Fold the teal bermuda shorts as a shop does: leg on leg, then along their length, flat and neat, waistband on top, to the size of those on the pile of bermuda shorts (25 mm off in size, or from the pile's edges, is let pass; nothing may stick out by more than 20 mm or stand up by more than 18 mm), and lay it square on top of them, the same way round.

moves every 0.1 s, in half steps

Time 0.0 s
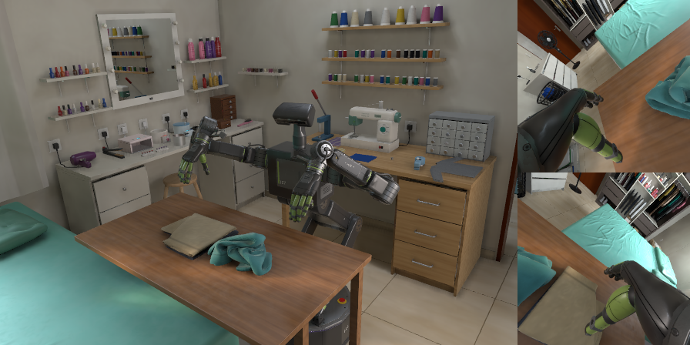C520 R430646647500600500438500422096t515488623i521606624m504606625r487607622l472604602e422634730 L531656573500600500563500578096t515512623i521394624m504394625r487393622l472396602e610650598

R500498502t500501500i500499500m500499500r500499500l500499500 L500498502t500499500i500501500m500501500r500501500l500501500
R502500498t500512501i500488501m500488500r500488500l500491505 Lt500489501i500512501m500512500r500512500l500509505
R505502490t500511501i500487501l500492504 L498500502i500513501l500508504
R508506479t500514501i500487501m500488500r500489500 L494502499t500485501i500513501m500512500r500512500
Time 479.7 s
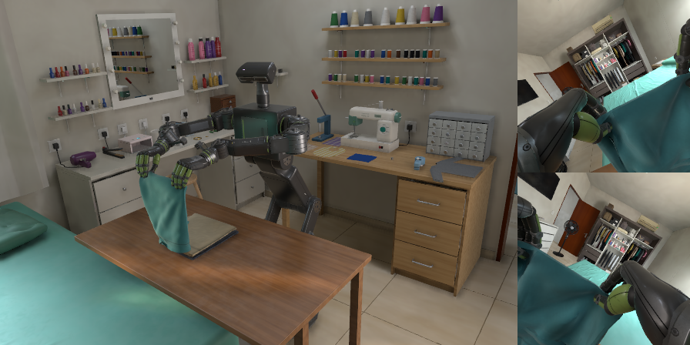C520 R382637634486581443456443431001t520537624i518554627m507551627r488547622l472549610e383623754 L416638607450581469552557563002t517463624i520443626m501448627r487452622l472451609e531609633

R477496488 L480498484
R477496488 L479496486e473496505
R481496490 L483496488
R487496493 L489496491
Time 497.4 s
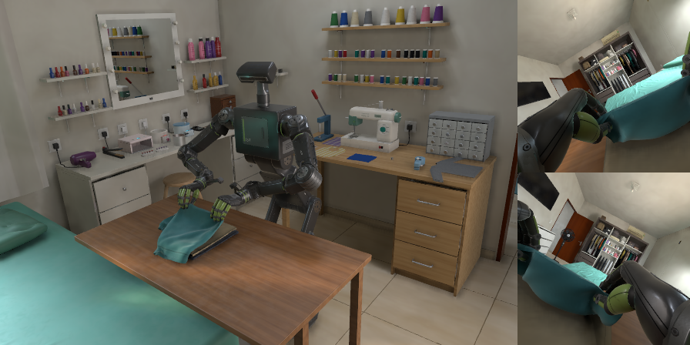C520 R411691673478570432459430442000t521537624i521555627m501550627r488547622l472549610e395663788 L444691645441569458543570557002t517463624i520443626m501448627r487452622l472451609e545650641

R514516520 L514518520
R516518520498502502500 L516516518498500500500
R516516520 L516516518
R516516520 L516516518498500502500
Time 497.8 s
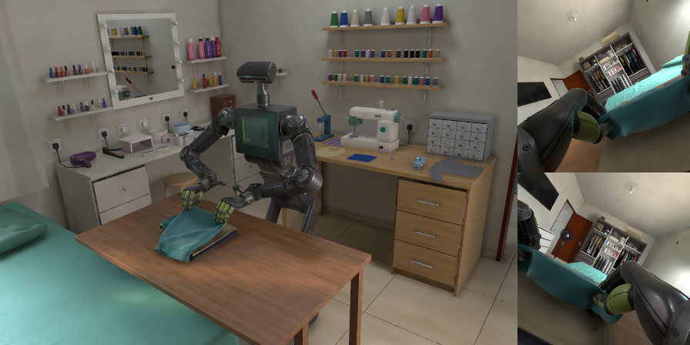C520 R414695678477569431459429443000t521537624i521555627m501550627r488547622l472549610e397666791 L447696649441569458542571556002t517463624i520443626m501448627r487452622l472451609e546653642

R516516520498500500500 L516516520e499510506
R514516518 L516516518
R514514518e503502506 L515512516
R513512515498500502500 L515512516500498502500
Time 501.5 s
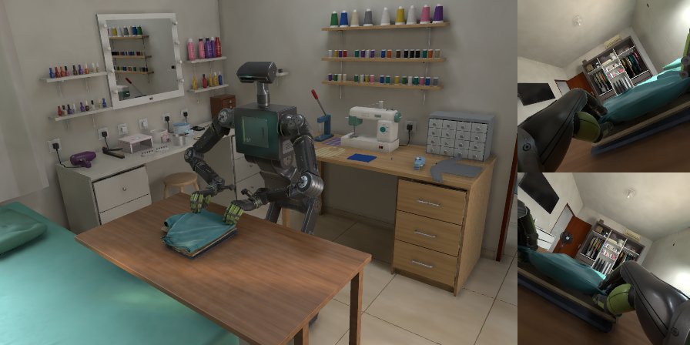C520 R421703687476566429460427445001t522536625i523554627m501550627r487549622l472549610e402669797 L456704660439566455539574555003t518463624i521443626m500446628r487450622l472451609e548661647

R507498509 L509500509
L507498507
hold
L504500502
R502498502
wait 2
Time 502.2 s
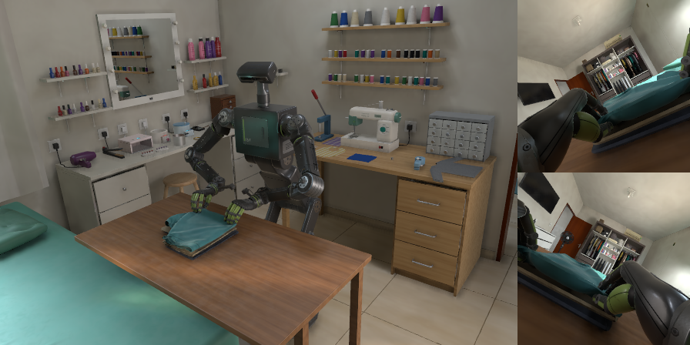C520 R422703688477567429460427445001t522536625i523554627m501550627r487548622l472549610e402669797 L457703661439566455540574555003t518463624i521443626m501446628r487451622l472451609e548661648

R502496502t497529487i496480492 L504498502t501472488i499517493m504514493
R502494502t496517493i497491496m502498497r499505500l498506501 L504496502t499484493i499508496m503505496r500494500l498493501
R502492502t494497499i498511501m501513500r498519501l498517501 L504494502t498505499i500492499m502490498r500486500l498483501
R502492502t493484499i499520499m501524500r500523500l500526500 L502492502t497518500i500483499m503481498r500476500l500476500
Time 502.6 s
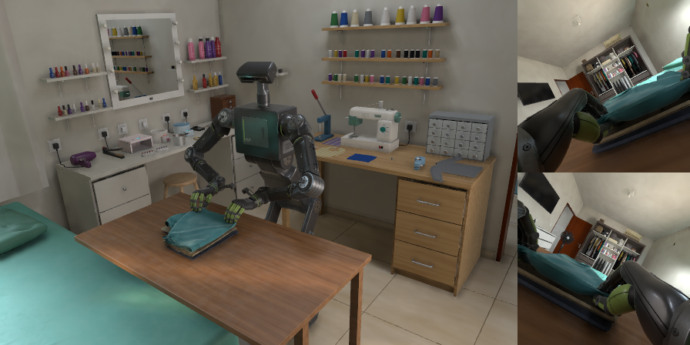C520 R422703688477567429460427444007t518534624i521556627m502557626r486559623l470560611e402669798 L457703661440566456540573555009t517464623i521439625m502441627r487442622l470440610e548661648

R502492502t494482500i499522499m502518499r500517500l502521499 L502490502t497521500i500482499m502484498r501482499
R502490502t497483500i499519497m502515498r502509499 L502490502t498517501i500487500m502486499r501490499l501489499
R504492502t499494500i499508498m501506499r501506499l501505499 L502492502t500506500i500496500m501494499r500495499l501494499
R504492502i500501500m500503500 L502494502m500497500
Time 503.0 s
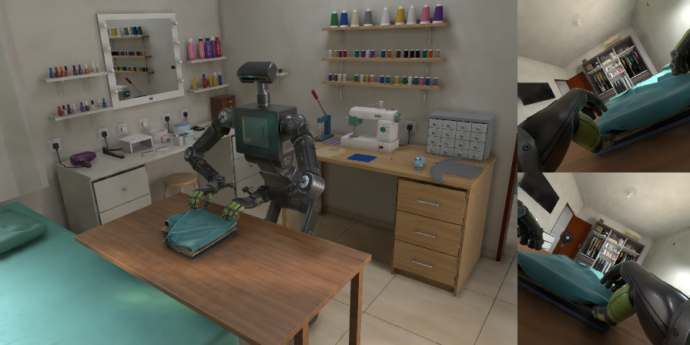C520 R422702689477567429460427445044t514517624i521577625m504575625r488573622l472576609e402668798 L457702661440566456540573555044t515483624i521424625m504425625r488427621l471425609e549661647

R504494502t501502500 L504494504t500498500
R504494504 L504494504r500499500
R504494504t500501500i500499500 L504494504
R505494507 L505494507
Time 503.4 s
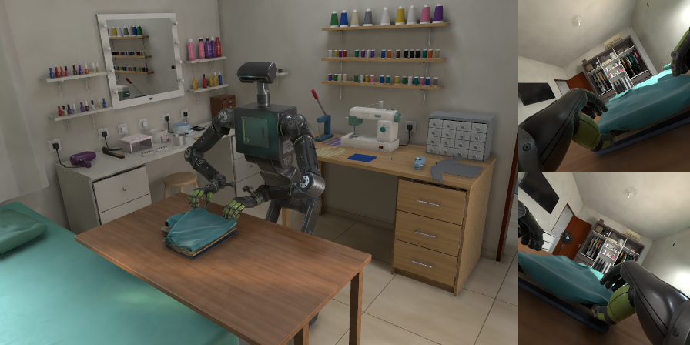C520 R423700689477567429460427445042t515518624i521575626m504575625r488575622l472578609e402668798 L458701662440566456540573555042t515482624i521425625m504424625r487425621l472423609e549661647

R507496507 L507496509
R509496509 L507496509
R509496511e498498502 L509496511
R511496513e498498504 L511496513
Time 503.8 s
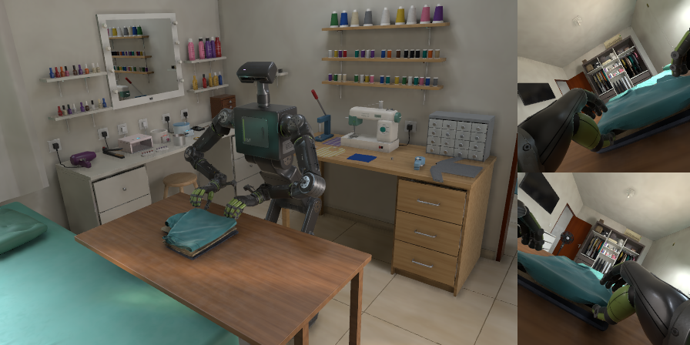C520 R424700691477567429460427445042t515518624i521575626m504575625r488575622l472578609e402668799 L459700664440566456540573555042t515481624i521425625m504424625r487425621l472423609e550661648

R511496513e501498506 L513496515
R513496515e503498508 L513496515
R515496516e503500508 L513498515
R515498516e503502506 L513498515
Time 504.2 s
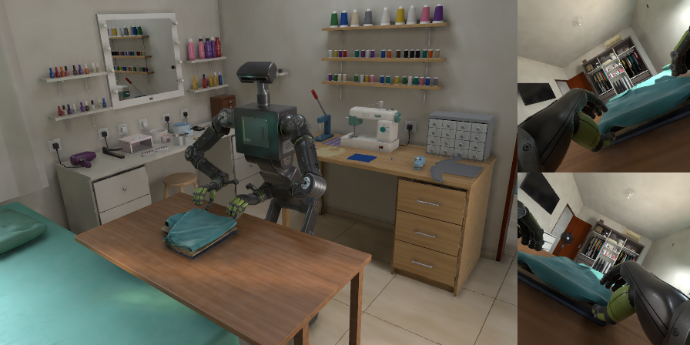C520 R427700694477567429460427445042t515518624i521575626m504575625r488575622l472578609e402668801 L462700667440566456540573555042t515481624i521425625m504424625r487425621l472423609e550662649

R509498511 L509498511
R504498504
hold
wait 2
R500494500 L502494500500502498500
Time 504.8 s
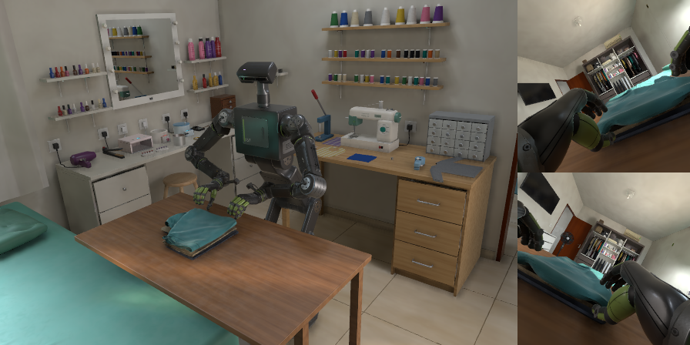C520 R427699695477567429460427445042t515518624i521575626m504575625r488575622l472578609e402668801 L462700668440566456540573555042t515481624i521425625m504424625r487425621l472423609e551663649

R500488502502500498500 L502488498502502496500
R496480502506500499500 L503480494505500494500
R494474501508500497500 L503472492505500492500e504476484
R492466501511500495500 L503466492507502491500e506470480
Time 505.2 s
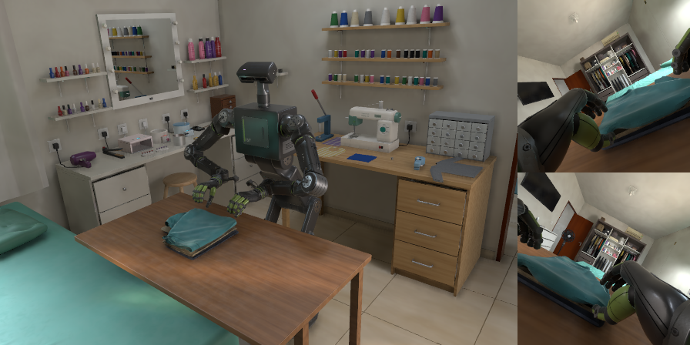C520 R427696695478570432459430442042t515518624i521575626m504575625r488575622l472578609e400666802 L463696667442570458543570557042t515481624i521425625m504424625r487425621l472423609e552660647

R488460501515500495500 L503462488509502489500e510466479
R486460501517500494500 L503462486511502487500e512464479
R484462498515500493500 L504462484511504487500e514460479
R482466498515500493500 L504466482511504487500e514458481
